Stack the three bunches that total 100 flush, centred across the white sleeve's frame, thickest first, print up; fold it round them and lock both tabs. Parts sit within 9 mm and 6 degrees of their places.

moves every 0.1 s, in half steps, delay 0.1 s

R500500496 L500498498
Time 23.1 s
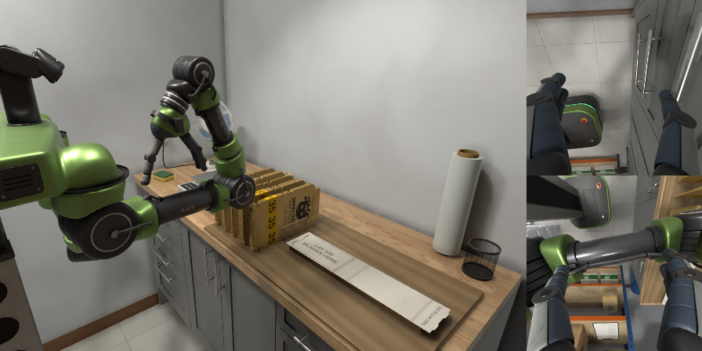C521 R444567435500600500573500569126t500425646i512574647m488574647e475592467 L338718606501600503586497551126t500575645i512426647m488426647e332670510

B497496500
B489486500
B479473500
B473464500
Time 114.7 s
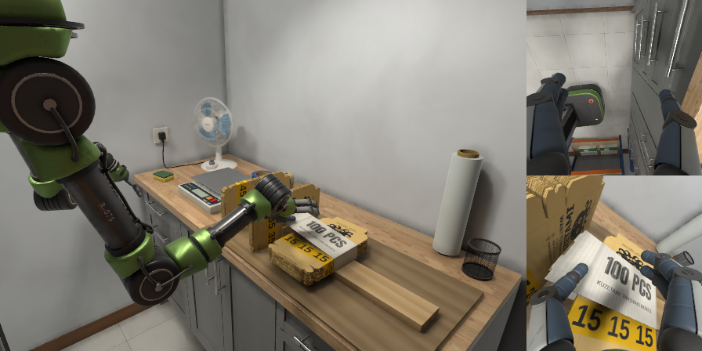C521 R528621480569546556571444457075t500453646i512545647m488545646e437606389 L341653582501600503586498551126t500575645i512426647m488426647e335604485

R494536504
R494536502
R494536502
R496538500
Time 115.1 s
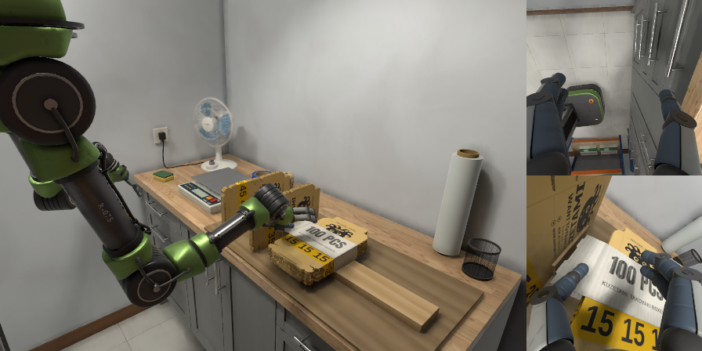C521 R527628481569547556572444458073t500455646i512545647m488545646e435606389 L341652582501600503586498551126t500575645i512426647m488426647e335604485

R498532498
R502522496
R505508492t500497500
R507498487
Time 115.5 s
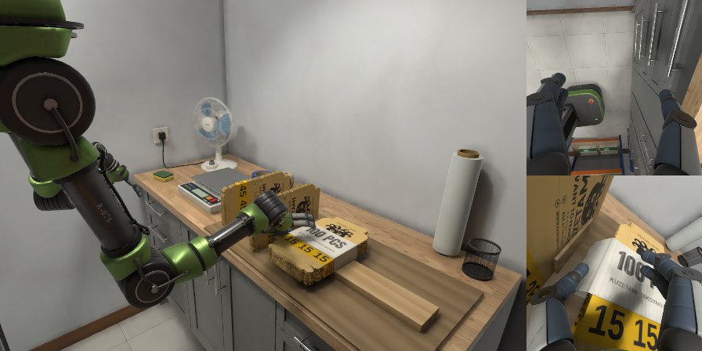C521 R527633481569547556572445458074t500454646i512545647m488545646e435607389 L341653582501600503586498551126t500575645i512426647m488426647e335604485

R509492485
R509488487
R507490489
hold
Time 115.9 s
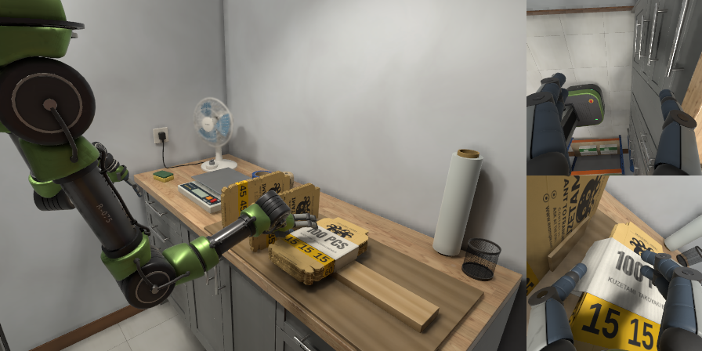C521 R528632480569547555572444458077t500451646i512545647m488545646e435607388 L341653582501600503586498551126t500575645i512426647m488426647e335604485

Rt500502500
Rt500503500
hold
Rt500504500
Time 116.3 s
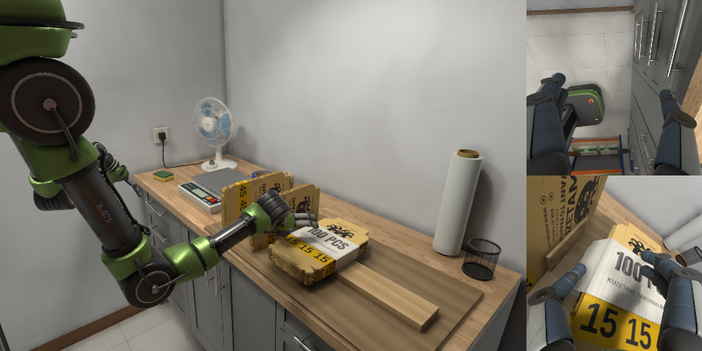C521 R529631479569547555572444458077t500451645i512545647m488545646e435607388 L341653582501600503586498551126t500575645i512426647m488426647e335604485

R502498496t500504500
R504496496t500504500
Rt500504500
Rt500505500
hold
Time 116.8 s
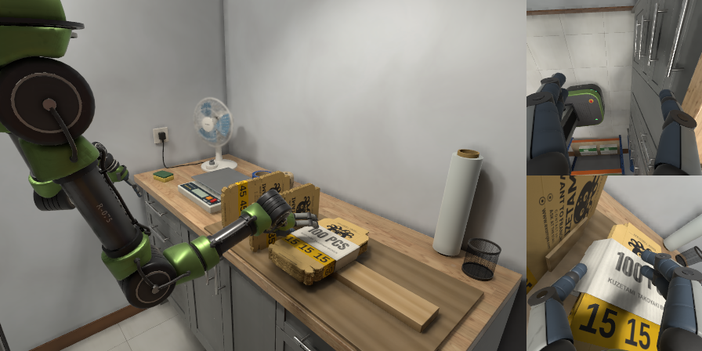C521 R529631479569547556572445458076t500452645i512545647m488545646e435607388 L341653582501600503586498551126t500575645i512426647m488426647e335604485

hold
hold
R498510500498500498500t500504500
R496520504498498496500
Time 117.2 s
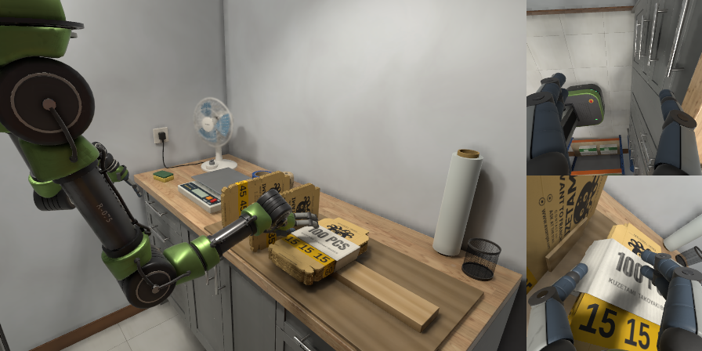C521 R529631479569547556572445458075t500453645i512545647m488545646e436607388 L341653582501600503586498551126t500575645i512426647m488426647e335604485

R495526506496498496500
R496528504496496496500
R498524502
R500518500496498496500t500499501
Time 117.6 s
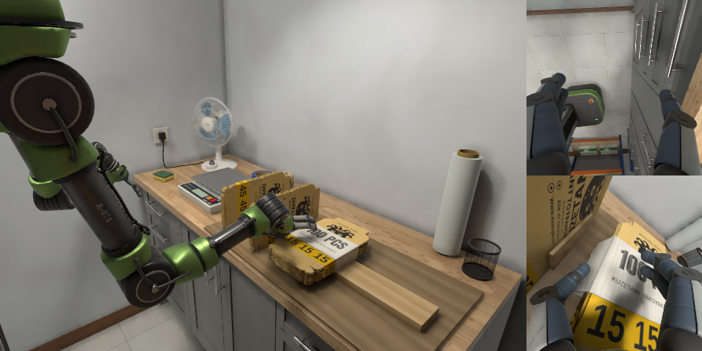C521 R528634481569547556572443460071t500457645i512545647m488545646e435607389 L340653582501600503586498551126t500575645i512426647m488426647e335604485

hold
R503506492t500498501
R507502487t500498500
R509500485500500500500t500498500
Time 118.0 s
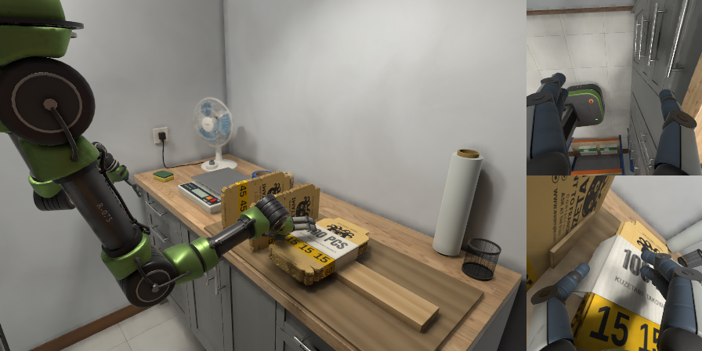C521 R528636481569547556571441461073t500455646i512545647m488545646e435607389 L340653582501600503586498551126t500575645i512426647m488426647e335604485

R511500483
R511502483
R509504483498500500500
Rt500503500
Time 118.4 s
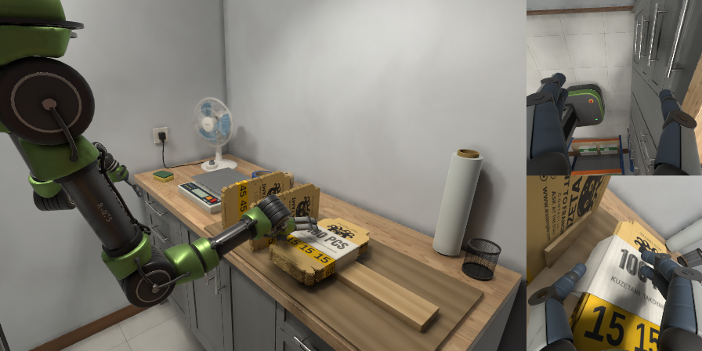C521 R529635480568546556571442461077t500451646i512545647m488545646e436607389 L340653582501600503586498551126t500575645i512426647m488426647e335604485

Rt500504500
R503504492
Rt500505500
hold
Rt500505500
R502502496t500505500
R496502498498498498500
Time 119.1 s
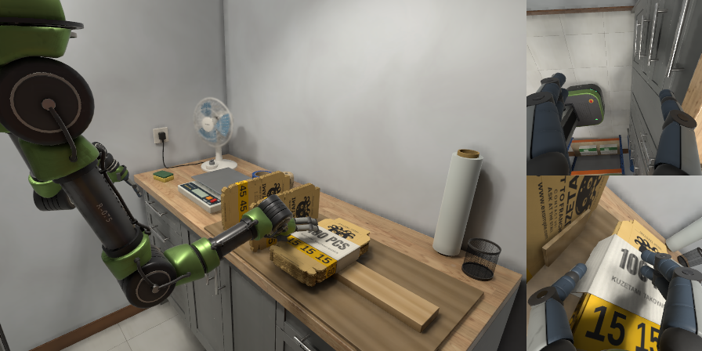C521 R529635479568547556572443461076t500452645i512545647m488545646e436607388 L340653582501600503586498551126t500575645i512426647m488426647e335604485

R494502502t500506500
R492502505
R492502505
hold
